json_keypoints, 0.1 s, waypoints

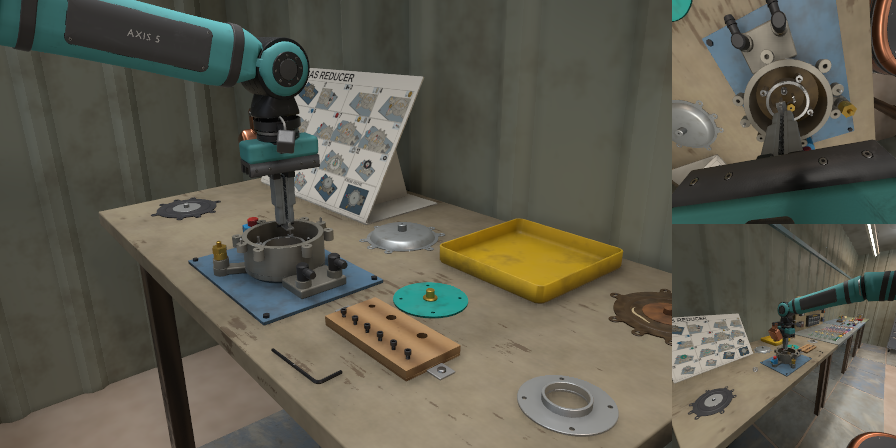R 707 -92 93, 0 0 -100, -96 28 0, 3. Base. Camera 194 -791 383, 62 70 -34, 74 -68 -5
{"arm": {"points": [707.2, -92.2, 212.8, 718.5, -95.0, 92.8, 696.5, -88.5, 92.7]}, "base": [0.0, 0.0, 0.000]}

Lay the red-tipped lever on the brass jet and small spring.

{"arm": {"points": [697.8, -99.3, 184.8, 710.0, -101.0, 64.8, 685.8, -97.5, 64.7]}, "base": [0.7, 0.6, 0.000]}
